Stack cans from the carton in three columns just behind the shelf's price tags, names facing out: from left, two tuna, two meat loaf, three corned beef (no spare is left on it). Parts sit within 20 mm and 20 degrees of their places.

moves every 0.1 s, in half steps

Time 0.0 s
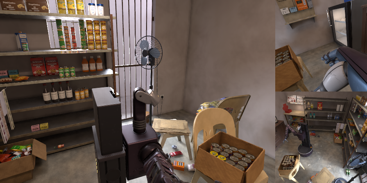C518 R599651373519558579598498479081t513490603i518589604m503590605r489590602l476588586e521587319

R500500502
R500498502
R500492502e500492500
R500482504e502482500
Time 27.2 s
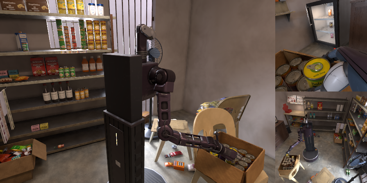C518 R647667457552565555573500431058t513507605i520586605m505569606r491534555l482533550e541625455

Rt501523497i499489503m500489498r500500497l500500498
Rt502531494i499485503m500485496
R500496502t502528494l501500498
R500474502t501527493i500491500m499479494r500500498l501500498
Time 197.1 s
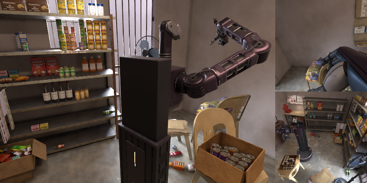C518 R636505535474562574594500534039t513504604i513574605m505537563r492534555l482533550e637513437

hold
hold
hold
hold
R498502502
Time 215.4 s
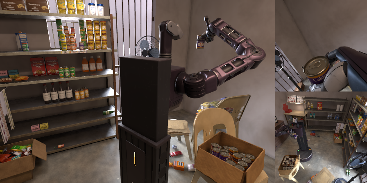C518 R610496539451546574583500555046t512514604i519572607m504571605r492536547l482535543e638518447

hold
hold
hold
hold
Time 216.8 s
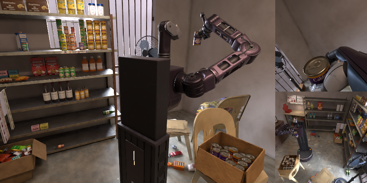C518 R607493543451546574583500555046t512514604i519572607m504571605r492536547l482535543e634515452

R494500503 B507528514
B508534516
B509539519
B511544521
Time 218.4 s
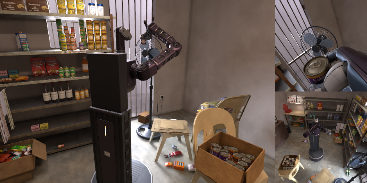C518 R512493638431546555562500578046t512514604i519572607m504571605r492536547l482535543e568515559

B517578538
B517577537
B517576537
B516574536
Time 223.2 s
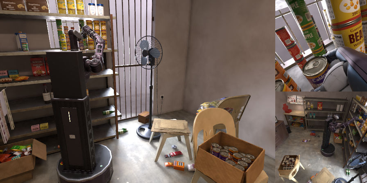C518 R344488729417546530534500594069t512500605i520586605m505578606r492535552l482533547e415506656

R521496490i500496500
R545494482t500499500i500496500
R562492477
R568492472t500501500i500501500
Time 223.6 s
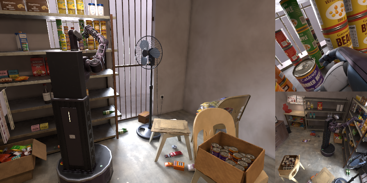C518 R353487726417546531535500594067t512500605i520580606m505579606r492534555l482533550e423506656

R567490464t501500500
R570490454t500498500m500502500
R579488441t500497500e590498472
R586486432t500497500m500502500e593498464
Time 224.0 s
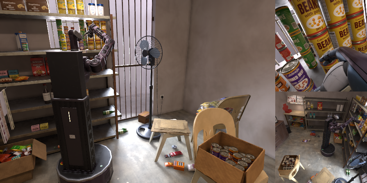C518 R365485718417546531535500594070t513498605i520582606m505580606r492534555l482533550e438507653

R580486433e585500462
R567488442e567504468
R539494462
hold
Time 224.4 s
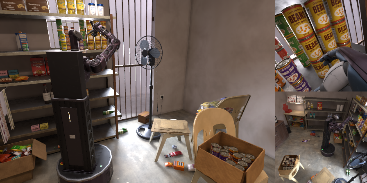C518 R379483707417546531535500594072t513497605i520582606m505581606r492534555l482533550e452507646

hold
hold
R496498498
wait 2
R498498498
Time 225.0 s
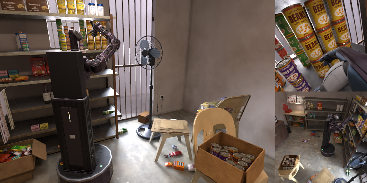C518 R378483707417546530534500594072t513497605i520582606m505581606r492534555l482533550e452507646

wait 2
R498498498
Rt500498500i498502500m499489498
Rt500496499i496505499m499468486
Rt500494499i494506499m499458467
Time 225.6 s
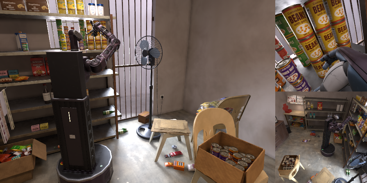C518 R379483707417546530534500594068t513495604i518585605m505567602r492534555l482533550e452507646

Rt500494499m500470462
Ri497502499m501487475
Rm500497491
Rm501499495
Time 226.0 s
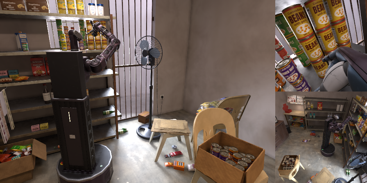C518 R379483707417546530534500594060t513489603i513587605m505537566r492534555l482533550e452507646

Rm500500496
R501500492t500514501i499490501
R508500475t500515501i500488501m500500499
R513500467t500508501i500490500
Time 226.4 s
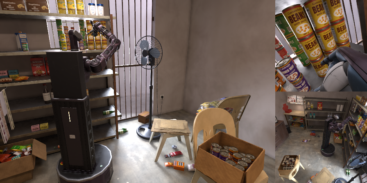C518 R380483705417546530534500594042t513502604i513576607m505537563r492534555l482533550e453507646

R510498473t500504500
Rt500509500i500499500m500500499l500500499
Rt500502500i499500500m500499500
Rm500499500
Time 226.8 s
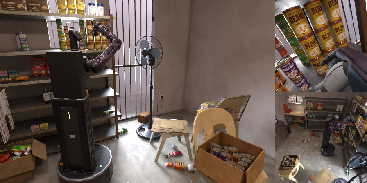C518 R381483703417546530534500594036t513507605i513574606m505537562r492534555l482533550e455507644

R498500498t500497500m500500501
hold
Ri501500500m500501500l500500501
B499496498
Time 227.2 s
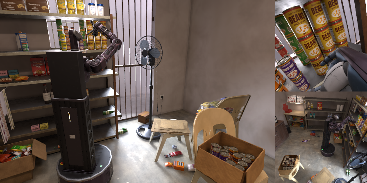C518 R381483703417546530534500594039t513504605i512574606m505537563r492534555l482533550e455508644

B497490494
B496484491
B494478488
B492472485
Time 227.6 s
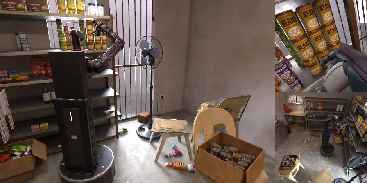C518 R391483700418546533537500593039t513504605i513574606m505537562r492534555l482533550e462508640

B490466481
B489462478
B488457475
B486452472
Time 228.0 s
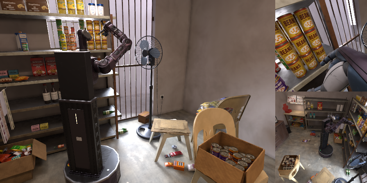C518 R410483693420546537542500591039t513504605i513574606m505537562r492534555l482533550e480508628

B485448470
B483444469
B482440466
B481436464
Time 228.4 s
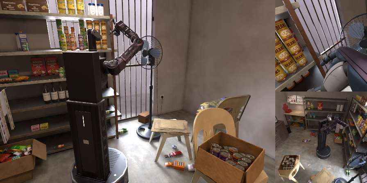C518 R442483680423546544550500587039t513504605i513574606m505537562r492534555l482533550e506508609

B481434462
B480433462
B479432461
B479431461
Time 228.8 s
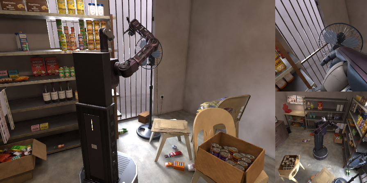C518 R483483657429546553560500580039t513504605i513574606m505537562r492534555l482533550e534508583

B479430460
B479430460
B479431461
B479432461
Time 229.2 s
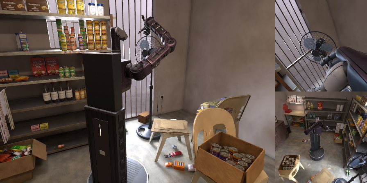C518 R518483632436546561569500573039t513504605i513574606m505537562r492534555l482533550e560508553

B479432461
B481435463
B482439465
B483442467
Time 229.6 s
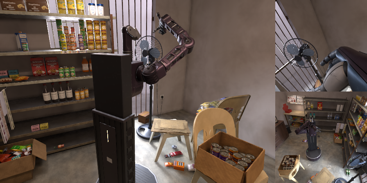C518 R548483605442546567576500565039t513504605i513574606m505537562r492534555l482533550e582507522

B483444468
B485448471
B486454474
B488458476
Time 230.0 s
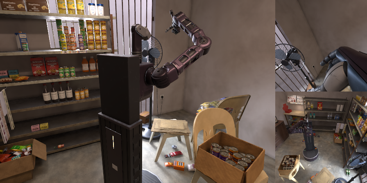C518 R569483582448546572581500559039t513504605i513574606m505537562r492534555l482533550e597507495

B490463479
B491468482
B493474485
B494480488
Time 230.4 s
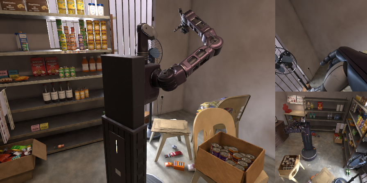C518 R581483567452546574584500555039t513504605i513574606m505537562r492534555l482533550e605507478

B496486492
B497491496
hold
hold
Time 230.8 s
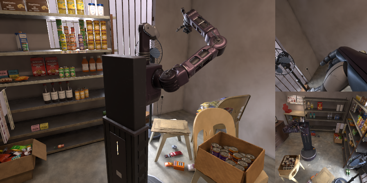C518 R583483564452546575584500554039t513504605i513574606m505537562r492534555l482533550e607507472

hold
hold
R498502500
R496506504500496498500
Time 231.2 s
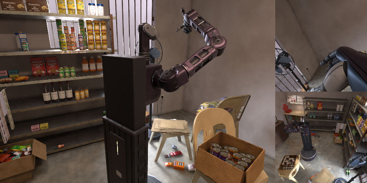C518 R583483564452546575584500554039t513504605i513574606m505537562r492534555l482533550e607508472

R493514513500492498500e507518513
R492520519500490496500e510528523
R492528523502488496500e513538529
R492534525502484496500e515546531
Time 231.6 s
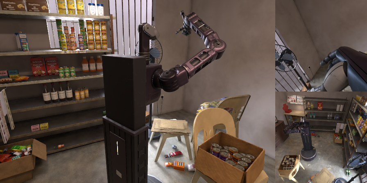C518 R582487567448547571580498560039t513504605i513574606m505537562r492534555l482533550e609512476

R492540529504482496500e517556533
R495544531506480495500e516566541
R497550532508478495500e516578541
R501556532510478497500e514590541
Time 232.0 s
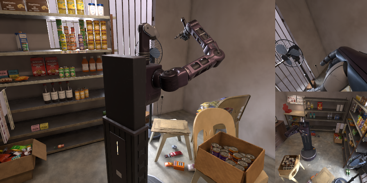C518 R582496573441547566571493570039t513504605i513574606m505537562r492534555l482533550e612524483

R509560529512480499500e511600537
R516566527514484501500e507612536
R526568524516486503500e499622534
R536576521518490502500
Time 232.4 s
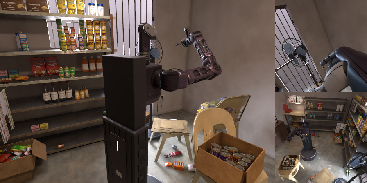C518 R586508577433540563564486576039t513504605i513574606m505537562r492534555l482533550e613544490

R550588518518496504500e484638519
R561596511519502506500e473646512
R573612504517508509500e459656508
R584626497515516507500e451650490
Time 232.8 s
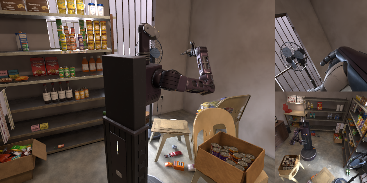C518 R599527579433530568566480573039t513504605i513574606m505537562r492534555l482533550e609570492

R591644484511524507500e442648477
R594658472506528505500e433640466
R596678455501534506500e422636455
R595694440492538505500e413624447
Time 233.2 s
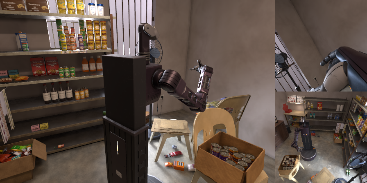C518 R618558573446525581579481558039t513504605i513574606m505537562r492534555l482533550e597597486

R589706420484542501500e408612438
R593728390471544488500e405598426
R597746351451546472500e410582413
R594760309432542460500e411568405
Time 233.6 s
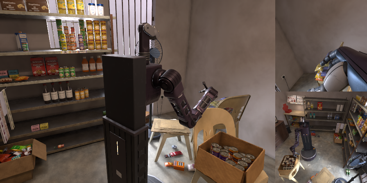C518 R637602550474547584591483537039t513504605i513574606m505537562r492534555l482533550e579616473

R575756275418534457500e415556401
R545732257412522463500e420540407
R518710243405514470500e424530408
R499672263408510482500e437516423
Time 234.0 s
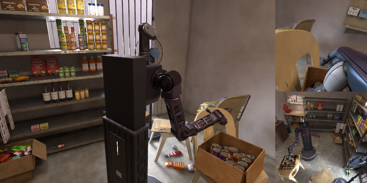C518 R644647503499588547592483535039t513504605i513574606m505537562r492534555l482533550e563625455

R496624318421512495500e463508449
R502574389442514503500
R509540441458516504500
R511522467468516503500e510498503
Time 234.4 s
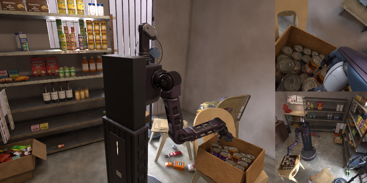C518 R644661480500599512595496530039t513504605i513574606m505537562r492534555l482533550e558626449

R510512477474512500500
R508508481480510500500
R505504488488506499500
R501502494494504501500
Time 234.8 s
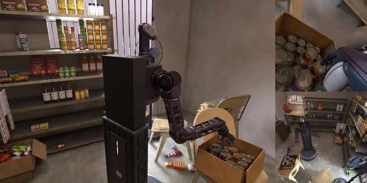C518 R646663476500600501597500525039t513504605i513574606m505537562r492534555l482533550e560626449

hold
hold
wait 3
R502500502
hold
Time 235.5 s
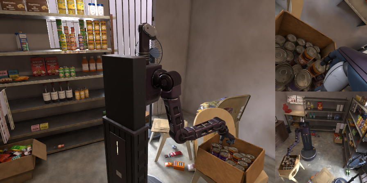C518 R646663476500600500597500524039t513504605i513574606m505537562r492534555l482533550e560626450

hold
hold
R503526506e509496483
R507554511e518494474
R507570511498500500500e522492472
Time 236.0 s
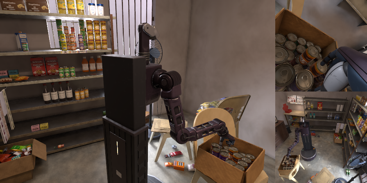C518 R647668477500600500597500524039t513504605i513574606m505537562r492534555l482533550e562625447

R505564508e515496489
R500556504e508498499
R498548502
R498542502
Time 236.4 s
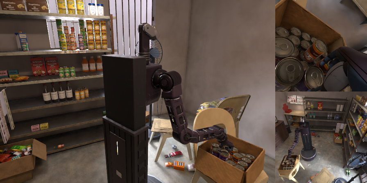C518 R648678478500600499597500524039t513504605i513574606m505537562r492534555l482533550e564624446

R500538502
R500524502
R498510500
hold
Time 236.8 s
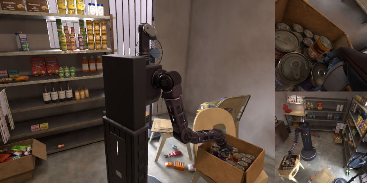C518 R648684478500600500597500524039t513504605i513574606m505537562r492534555l482533550e565624448

Rt500504500i500496500
hold
hold
Rt500503500i500501500
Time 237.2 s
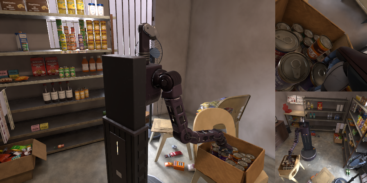C518 R648684478500600500597500524034t513507605i513572606m505537562r492534555l482533550e565624448

Rt500503500
Rt500503500
Rt500504500i500501500
Rt500504500i500496500
Rt501515498i501484499m500500498r500501498l500500498
Rt502526494i502473495m500500497r500500497l501500498
R500496500t502529493i502471494
